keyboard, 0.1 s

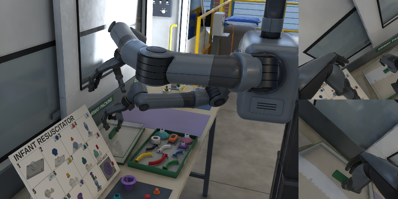R -148 697 1409, -7 100 2, -97 -7 25, 31, tips 17 23 124, 26 70 124, 6 70 125, -13 40 66. L -143 443 1234, 0 100 0, 97 0 -23, 96, tips 17 13 122, 29 -106 123, 6 -107 125, -18 -107 121. Camera 1624, 1 37 93, 100 -3 0

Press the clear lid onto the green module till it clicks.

R> d1 f7 s1 k1 x10
